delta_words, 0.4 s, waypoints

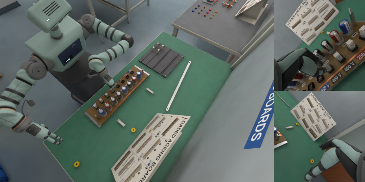R -404 602 96, 0 100 0, 84 0 -55, 81, tips 13 -10 103, 18 89 104, 3 90 105. L -193 759 424, 0 100 -1, -77 1 63, 5, tips 14 -27 104, 13 -50 106, 6 -38 53. Base. Camera 832, -3 89 46, 100 3 0

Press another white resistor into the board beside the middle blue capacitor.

R up 1 away 1 tipaway 0t500500500i500500500m500500500 L right 82 up 29 away 103 tipaway 0 open 10t499506500i500493499m500501507 B500500500
